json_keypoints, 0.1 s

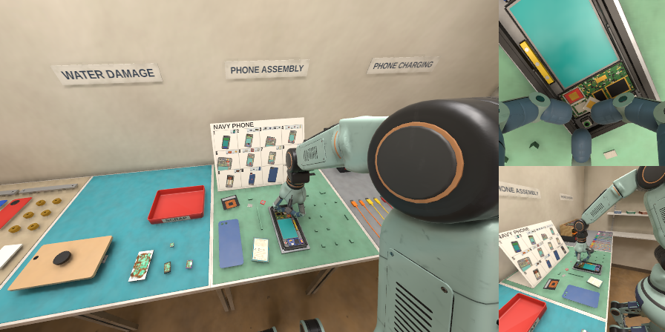R 425 -18 25, 0 0 -100, 87 49 0, 20, tips 0 -18 132, 15 9 133, -16 9 132. Base. Camera 64 196 576, 76 -12 -64, -16 -99 0
{"arm": {"points": [425.1, -18.2, 145.1, 407.5, -27.8, 25.1, 442.1, -8.4, 25.1], "thumb": [0.0, -18.0, 132.5], "index": [15.3, 8.8, 132.9], "middle": [-15.7, 8.6, 132.4]}, "base": [0.0, 0.0, 0.000]}

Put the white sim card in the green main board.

{"arm": {"points": [425.2, -18.2, 152.6, 407.4, -27.8, 32.7, 442.1, -8.4, 32.6], "thumb": [0.0, -17.9, 132.8], "index": [15.6, 8.5, 132.9], "middle": [-16.0, 8.6, 132.5]}, "base": [-0.2, -0.2, 0.000]}
